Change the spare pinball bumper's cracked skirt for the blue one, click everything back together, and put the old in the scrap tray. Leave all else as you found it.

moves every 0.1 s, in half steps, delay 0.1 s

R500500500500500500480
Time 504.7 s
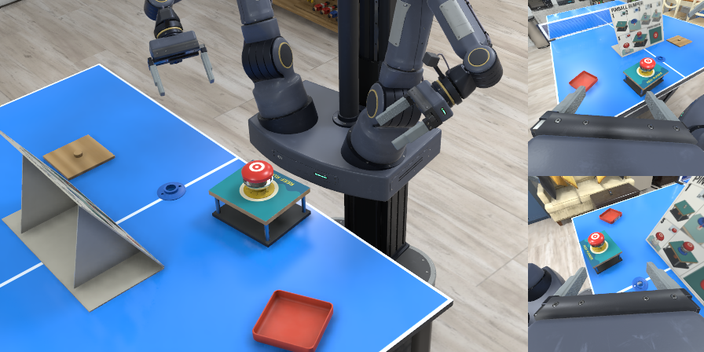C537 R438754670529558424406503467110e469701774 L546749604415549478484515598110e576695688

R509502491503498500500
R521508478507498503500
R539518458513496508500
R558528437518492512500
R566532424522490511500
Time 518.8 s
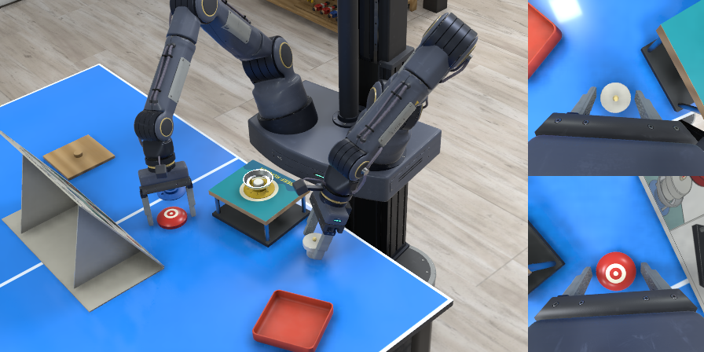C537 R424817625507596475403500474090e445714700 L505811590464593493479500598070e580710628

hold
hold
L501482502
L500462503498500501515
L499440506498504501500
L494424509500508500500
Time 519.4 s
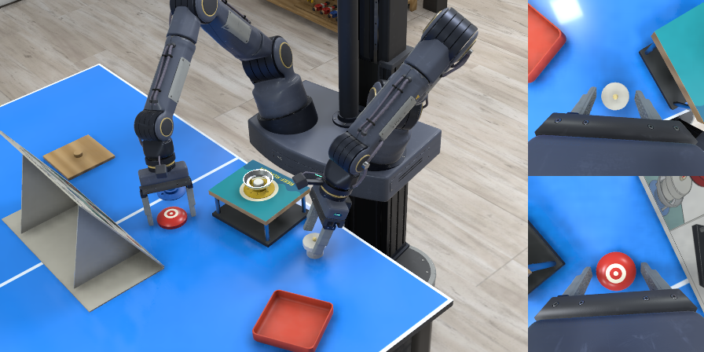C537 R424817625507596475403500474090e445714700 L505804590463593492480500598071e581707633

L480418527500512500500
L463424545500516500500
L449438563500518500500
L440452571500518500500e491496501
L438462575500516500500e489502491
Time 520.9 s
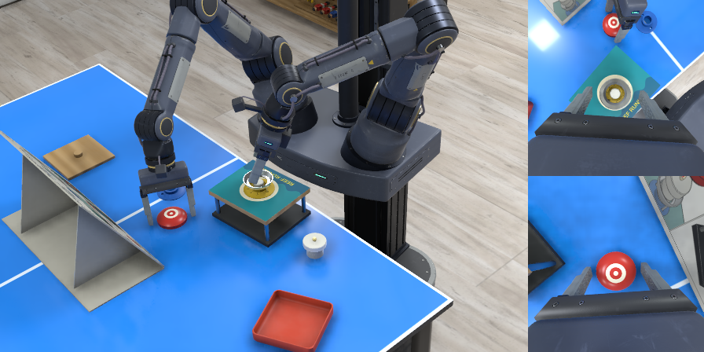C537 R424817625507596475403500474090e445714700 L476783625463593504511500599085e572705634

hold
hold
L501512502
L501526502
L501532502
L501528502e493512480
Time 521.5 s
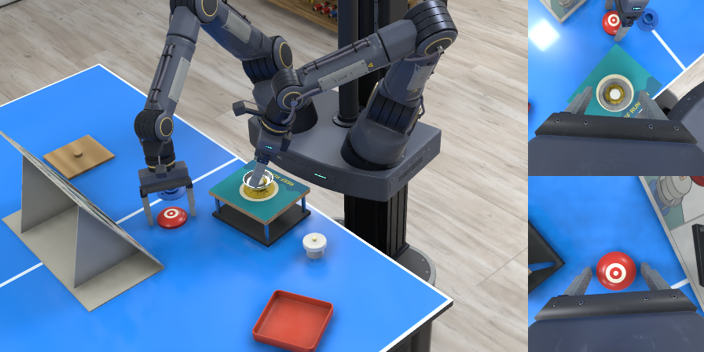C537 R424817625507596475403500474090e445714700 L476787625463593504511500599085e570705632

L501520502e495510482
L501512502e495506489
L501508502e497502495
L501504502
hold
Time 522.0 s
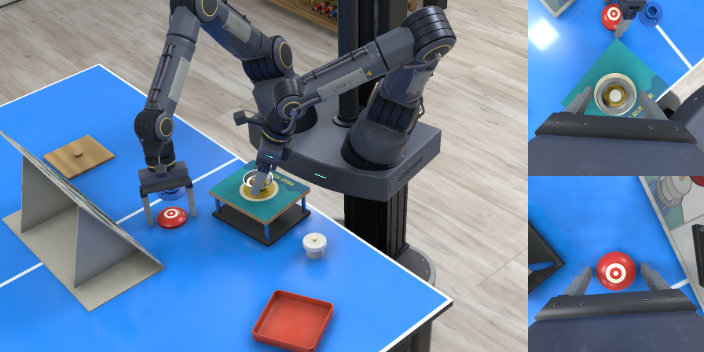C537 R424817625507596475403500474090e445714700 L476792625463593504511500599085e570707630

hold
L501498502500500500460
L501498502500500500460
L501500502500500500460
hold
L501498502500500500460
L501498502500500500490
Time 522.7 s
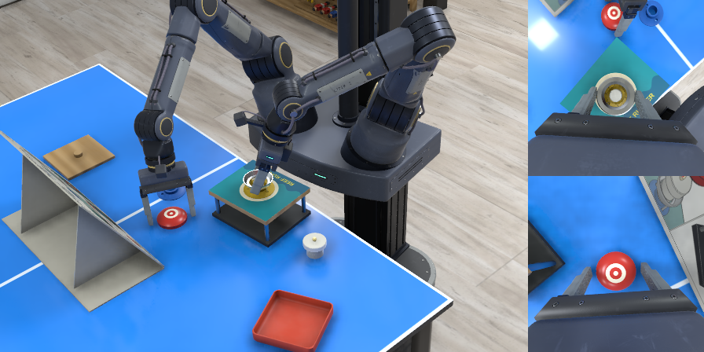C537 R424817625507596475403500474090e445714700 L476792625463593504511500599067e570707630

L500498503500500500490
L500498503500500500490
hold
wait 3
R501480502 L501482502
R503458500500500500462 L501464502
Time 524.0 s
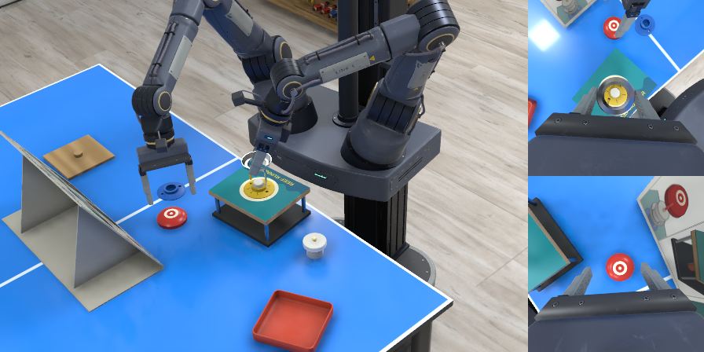C537 R429795625511595471405501467090e450706710 L476775624463593504510500600066e574703638

R595438499490484497500 L543474440500486500500
R602456499492486496500 L555492425500484500500
R606464498492486496500 L560496419500484500500
R609468499492486496500e518486522 L562498417500484500500e520500511
R608470500492488496500 L560498419500484500500e517504503
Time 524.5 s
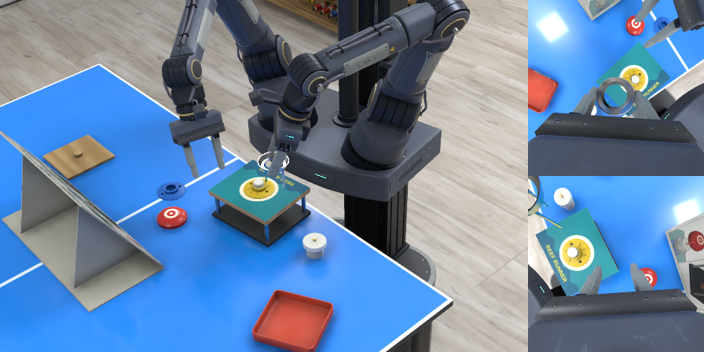C537 R456781624519592465411501454052e457700718 L489770606462593499497500600066e580701644

R598474500492488496500 L550502433499486498500
R579482501493490497500 L537504452499490498500
R554490501495492496500 L524508468
R530500501 L513508484498496501500
R514504502 L504506495
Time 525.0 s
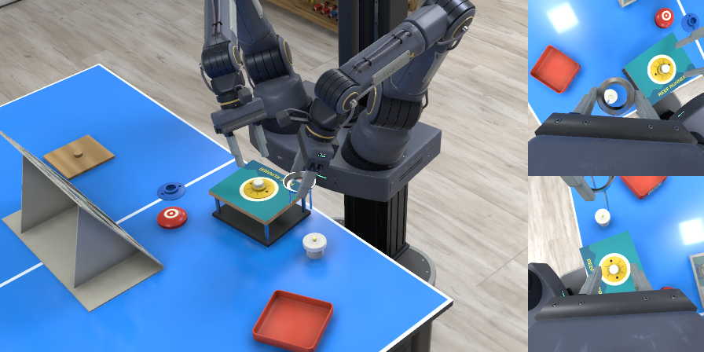C537 R477777624524589462415500447052e460699720 L500771592463593496487500599066e581702643

R505504504 L501504502
hold
hold
hold
R501500502498500501500
hold
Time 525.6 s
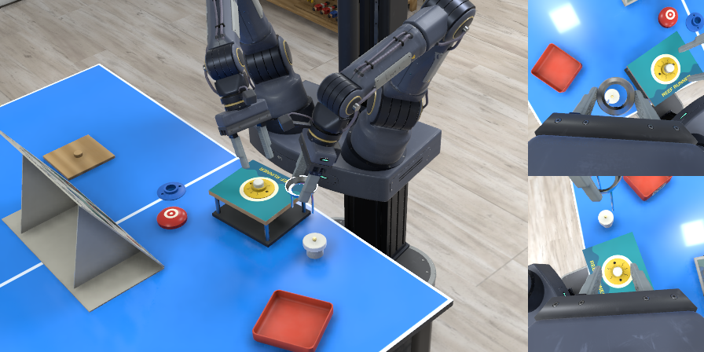C537 R478778624525589462415501447052e460699720 L500772591463593495486500599066e581702643

R500498503
hold
hold
hold
R500520503
R500544503
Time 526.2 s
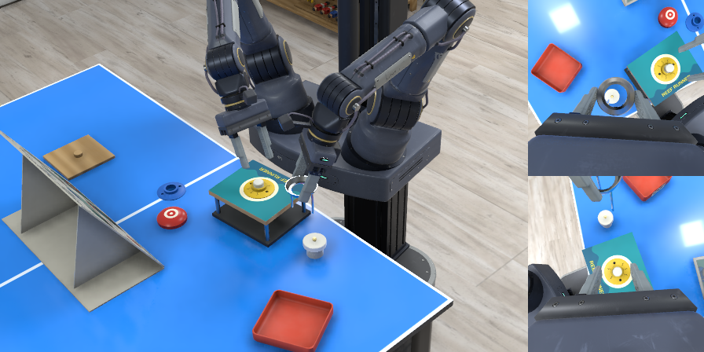C537 R478778624524589461415500447052e460699720 L500772591463593495487500599066e581702643

R498560504 L500498503
R499566506
R499548506
R500530503
R500514503
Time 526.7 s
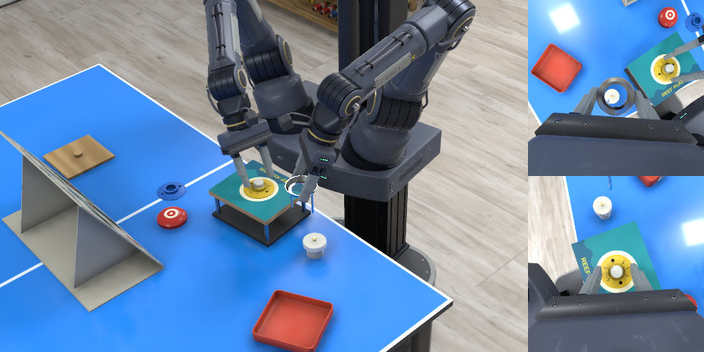C537 R478793624524589461415500447052e459701714 L500772591463593495487500599066e581702643

R501506502
R501502502
hold
R500498503500500500460
R500498503500500500460
R500498503500500500460
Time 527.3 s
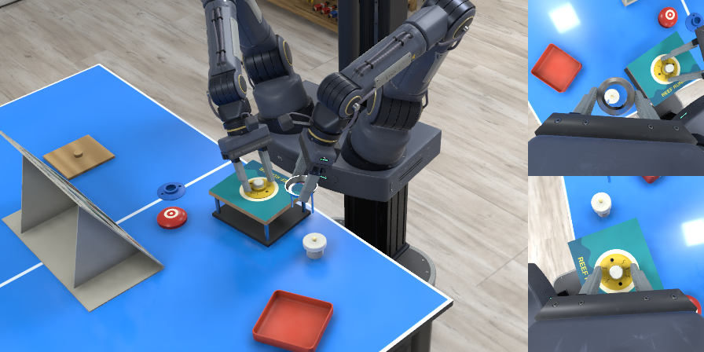C537 R478794624524589461415500447052e459701714 L500772591463593495487500599066e581702643

hold
R501498502500500500460
hold
hold
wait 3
R500482503
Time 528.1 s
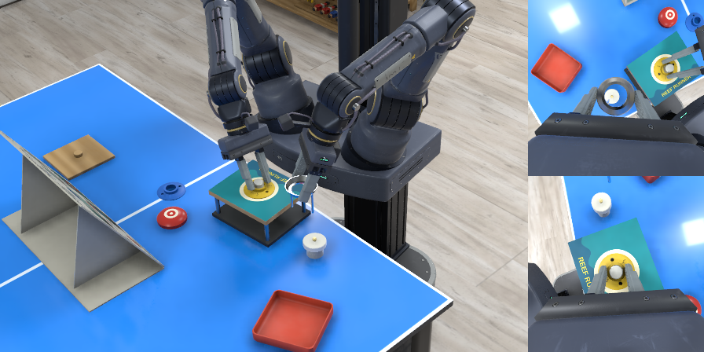C537 R478794624524589461415500447033e459701714 L500772591463593495487500599066e581702643

R500460503
R498436497500502500500
R494426487500504500500
R483444455500506500500
R473476426500508500500
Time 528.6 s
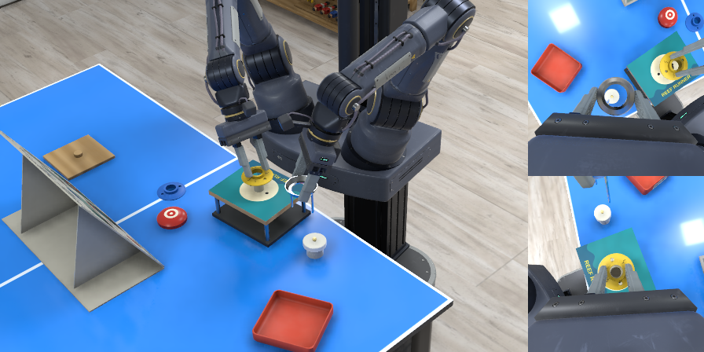C537 R477781622524589461414500448033e461700716 L500772591463593495487500599066e581702643

R464506408500508500500
R463524406497506500500
R463534409497506500500
R461536410498508501500
R458542410498508501500
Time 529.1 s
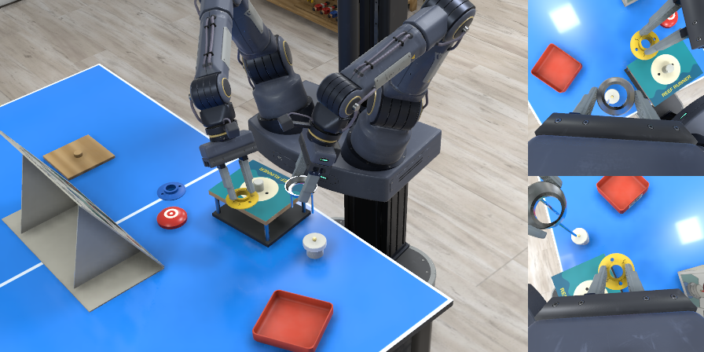C537 R467785597521589460411500454033e460712693 L500772591463593495486500599066e581702643

R456546413497506500500
R452552419499506498500
R453556430500506500500
R463564448498506501500
R476560470
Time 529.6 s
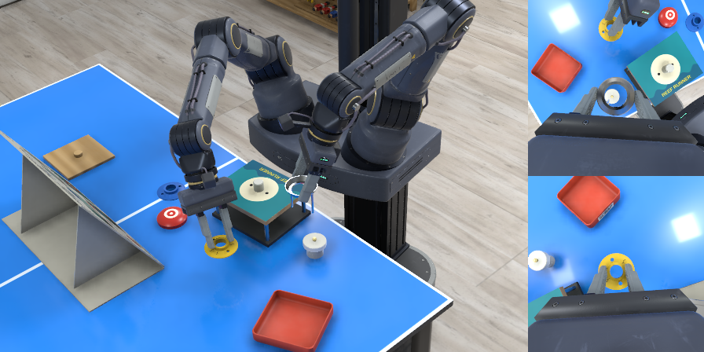C537 R455800575519589460409501459033e458733674 L500772591463593495486500599066e581702643

R486544488
R495528496
R500514503
R501508504
hold
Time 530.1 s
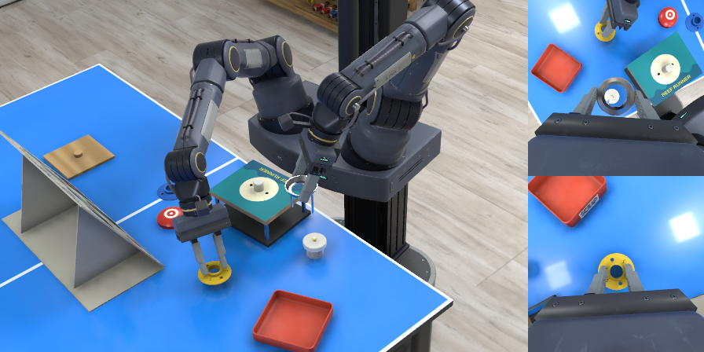C537 R453809572518589458409500460033e457738671 L500772591463593495487500599066e581702644

hold
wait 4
R498498504
hold
hold
hold
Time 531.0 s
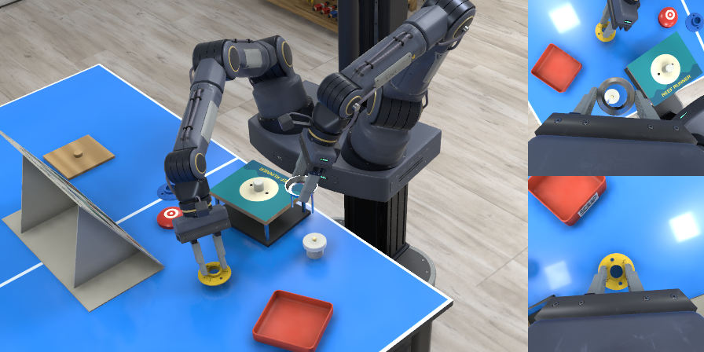C537 R453809572518589458408500460033e456738671 L500772591463593495487500599066e581702643

R501510502
R501520502e490514497
R500522503
R500516503
R501510502
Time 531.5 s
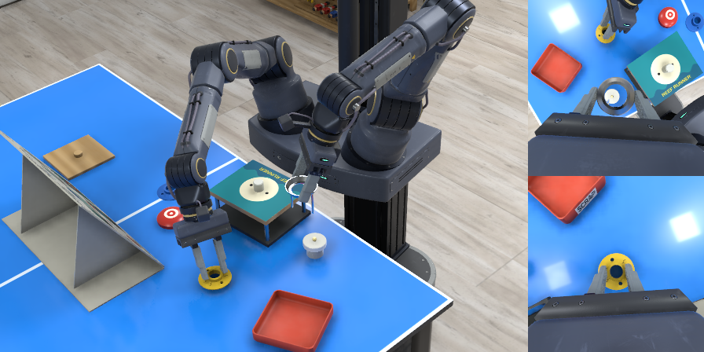C537 R453813572518589458409500460033e455740671 L500772591463593495487500599066e581702643

R500504503500500500519
R500500503
hold
hold
hold
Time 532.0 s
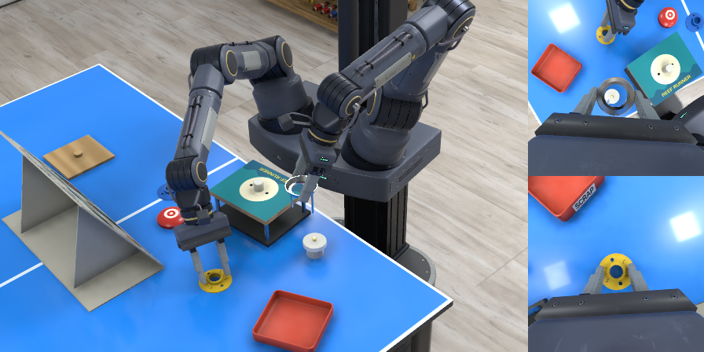C537 R453815571518589459409500460052e455740670 L500772591463593495487500599066e581702644

hold
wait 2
R500480503500502500500
R497464507500504500500
R484456526500510500500
R469462549503516500500
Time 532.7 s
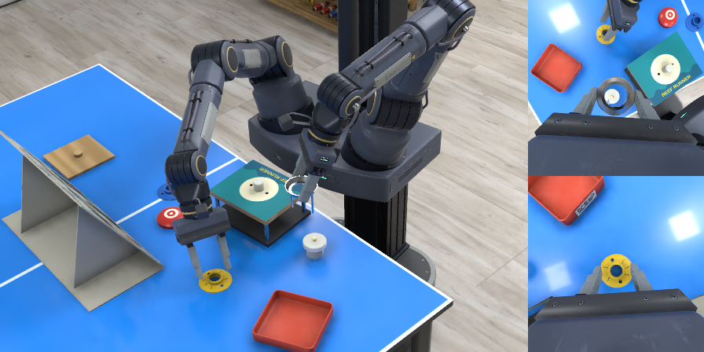C537 R452809573517589458407500463052e455736673 L500772591463593495487500599066e581702644

R455472571503520500500
R449486587503520500500
R448494596503520500500
R452494598503520500500
R454494601504520499500
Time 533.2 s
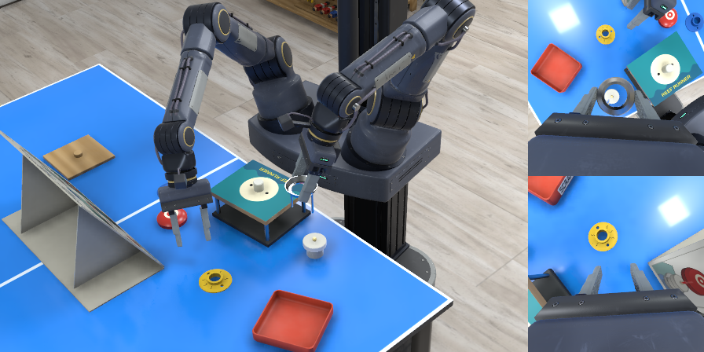C537 R438805596508590457402500481052e452718690 L500772591463593495487500599066e581702643

R458494600504520499500
R462494603503520500500
R466494605503520500500
R468494608504522499500
R472496606506522501500
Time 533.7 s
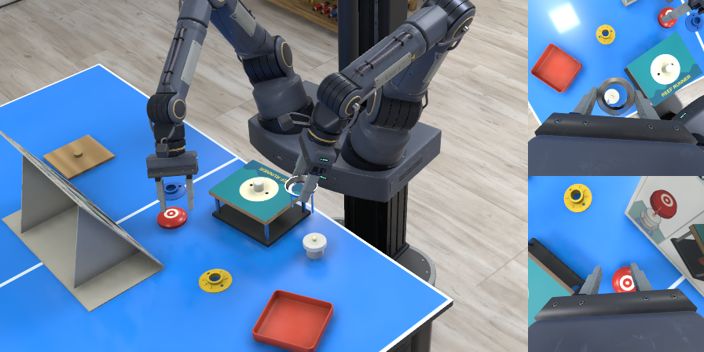C537 R428804623500591459400501501052e452706709 L500772591463593495487500599066e581702643

R475496606504520502500
R476496605503520500500e505474570
R480498590504516499500e502482558
R485504569504512499500
R492508545503508500500
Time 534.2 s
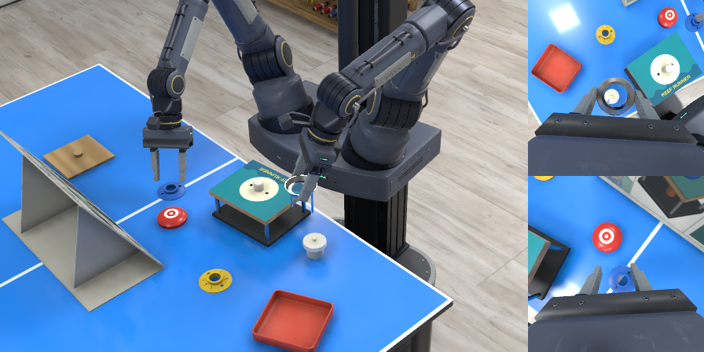C537 R422803648494592462402500517052e453700725 L500772591463593495486500599066e581702643

R495508528501506502500
R498504511
R499504506
hold
hold
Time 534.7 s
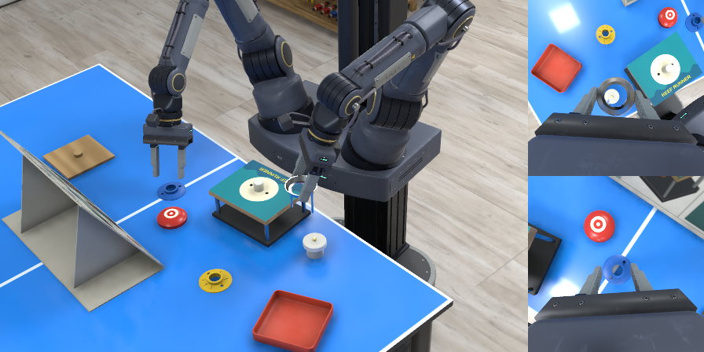C537 R421805652492592463402500520052e454700726 L500772591463593495487500599066e581702643

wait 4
R502498499
hold
R501500502
hold
R501502502
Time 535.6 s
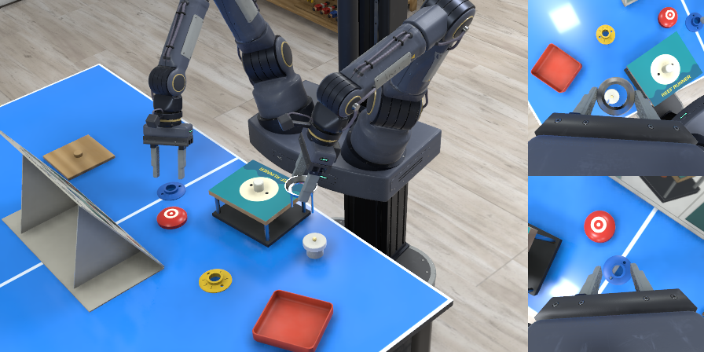C537 R421805651492592463402500520052e454700726 L500772591463593495487500599066e581702643

R500512503
R500526503
R500534503
R500536503
R500526503
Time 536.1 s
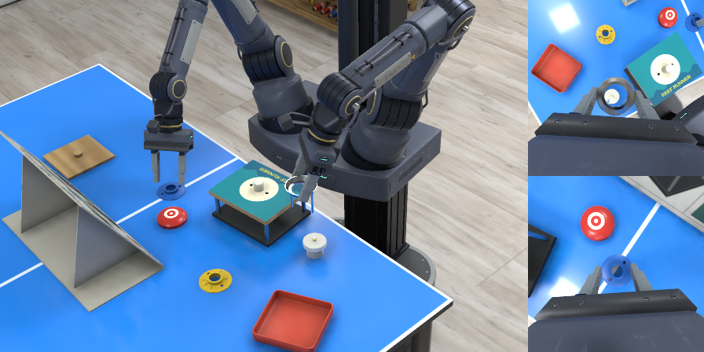C537 R421811652492592463402500520052e451702722 L500772591463593495486500599066e581702643

R500514503
R501506502
R501504502
hold
hold
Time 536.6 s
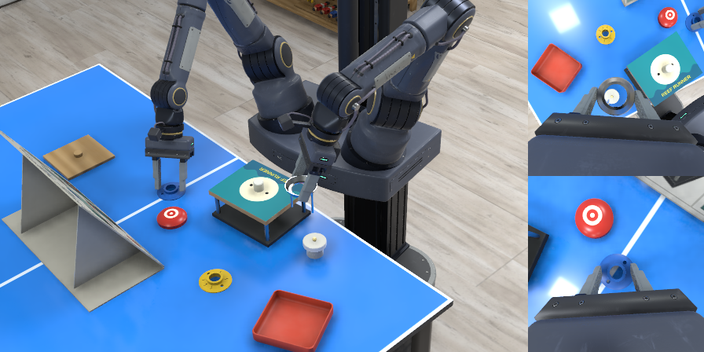C537 R421815652492592463402500520052e450702721 L500772591463593495487500599066e581702643

R501498502500500500460
R501498502500500500460
R501498502500500500460
hold
R501498502500500500460
R501498502500500500467
hold
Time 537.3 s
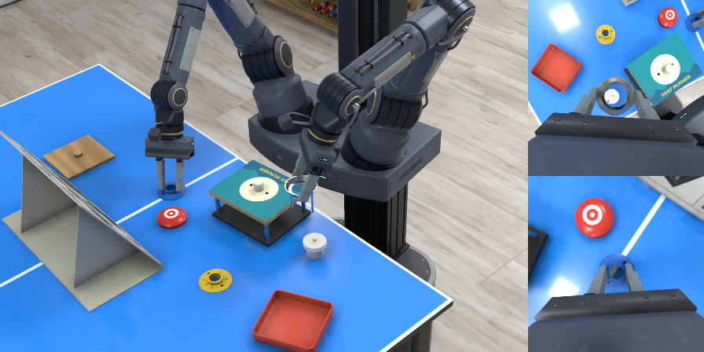C537 R421815652492593463402500520033e450702721 L500772591463593495487500599066e581702643

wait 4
R501490502500498500500
R501478502500496500500
R503464500500486500500
R506454498500474500500
R510452498500466500500
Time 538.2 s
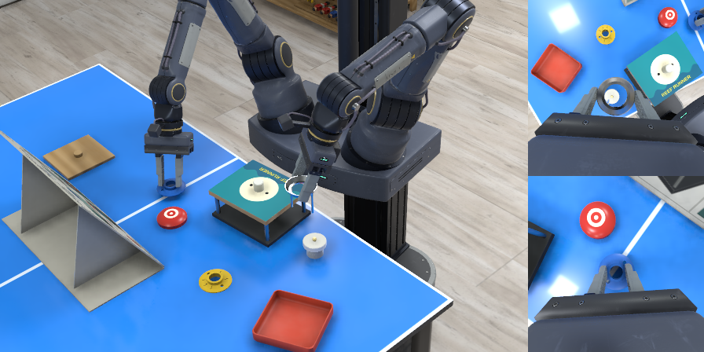C537 R422809651495593463401500512033e451701725 L500772591463593495487500599066e581702643

R514450495499462498500
R520454493499462498500
R524456493500464500500
R529458489498462501500
R532464487500462500500
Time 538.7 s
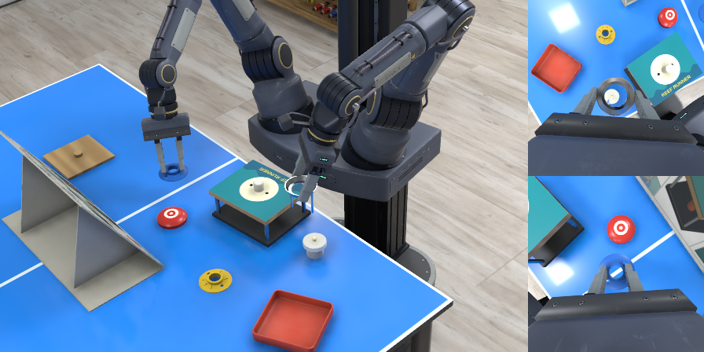C537 R426797649508593463402500478033e450700732 L500772591463593495486500599066e581702643

R536470485500462500500
R542472483500464500500
R548474481500462500500
R548480481500462500500
R550482477500462500500
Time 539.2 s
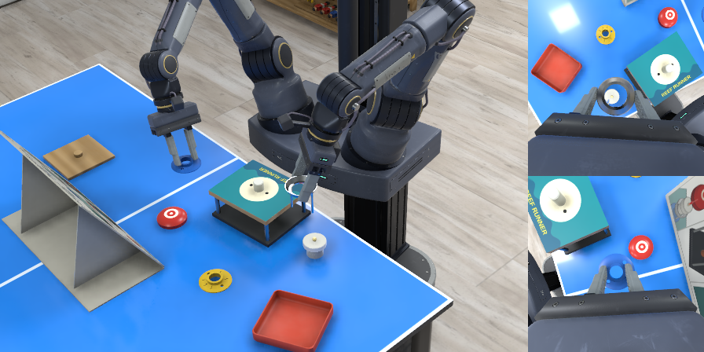C537 R437789644521593468417500445033e449701729 L500772591463593495487500599066e581702643

R553484475500464500500
R556486475500462500500
R555486478499462498500
R553486478499464498500
R553486478500464500500
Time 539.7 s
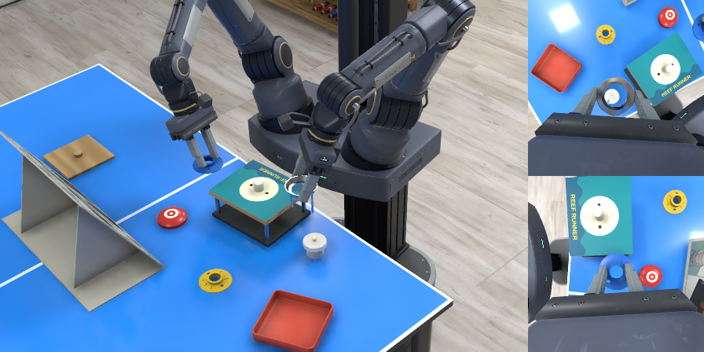C537 R452785638531593478441500419033e449703722 L500772591463593495486500599066e581702643

R554484476498462501500
R554484476498462501500
R553486478500464500500
R553486478500464500500e497516458
R553488478499462498500
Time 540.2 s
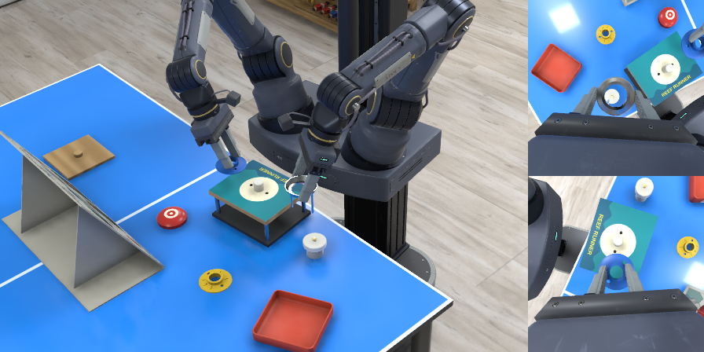C537 R466782631536593490473500404033e450706711 L500772591463593495486500599066e581702643

R549494480499464498500
R546506482500468500500
R538518485500474500500
R524524493500484500500
R510520498500494500500
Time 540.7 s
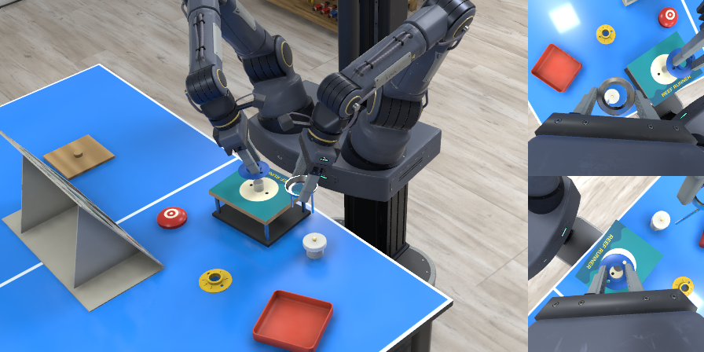C537 R478783625538593501502500400033e451710701 L500772591463593495486500599066e581702643

R503514500
R500508503
R498502504498500501500
hold
hold
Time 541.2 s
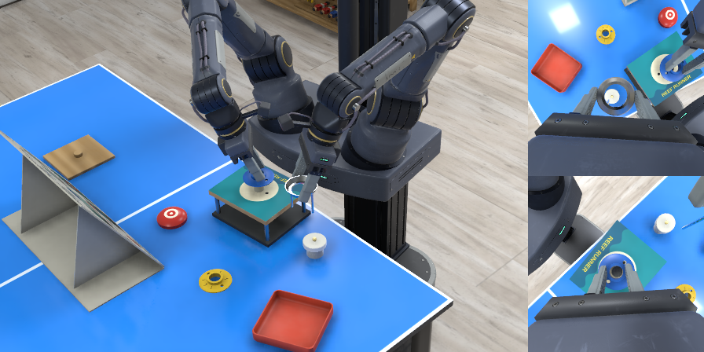C537 R479786625538593501503500400033e451710700 L500772591463593495487500599066e581702643

hold
R498508501500498500500
R498520501
R498526501
R500526503
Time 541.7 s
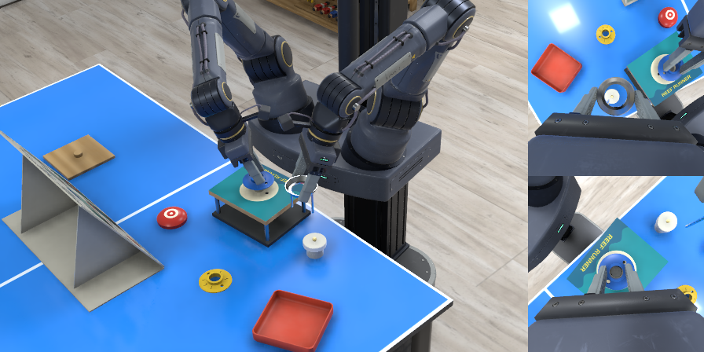C537 R478790625537593502504500400033e450712699 L500772591463593495486500599066e581702643

R500524503
R500520503
R500512503
R500506503
hold
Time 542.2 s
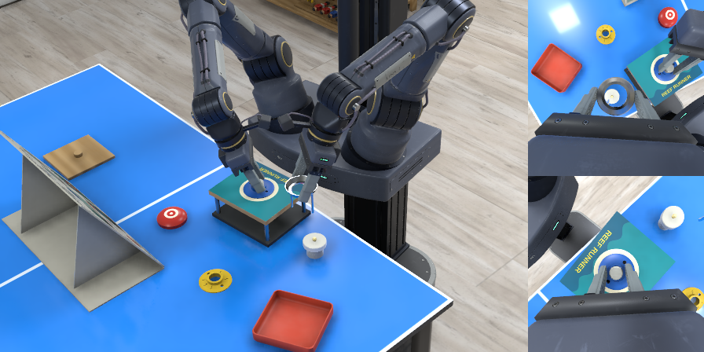C537 R478795625538593502504500400033e450713698 L500772591463593495487500599066e581702643

hold
R500500503500500500519
hold
hold
hold
hold
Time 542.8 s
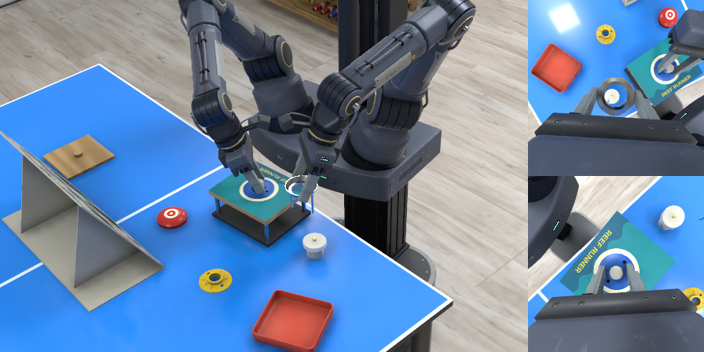C537 R478795625538593502504500400052e450713698 L500772591463593495487500599066e581702643

hold
hold
hold
R501482502
R501466502500502500538
R500462503500506500500
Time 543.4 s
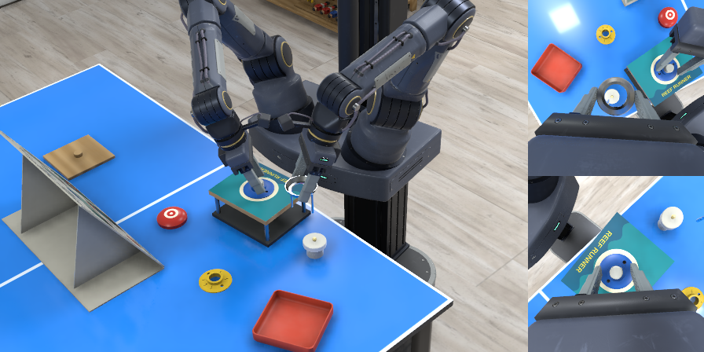C537 R478791625538593502504500400052e450712699 L500772591463593495487500599066e581702643

R497468502500510500500
R490472500499520498500
R480476499499530498500 L499498506
R464488501500536500500 L490496517500504500500
R452498502500538500500 L479494532500506500500
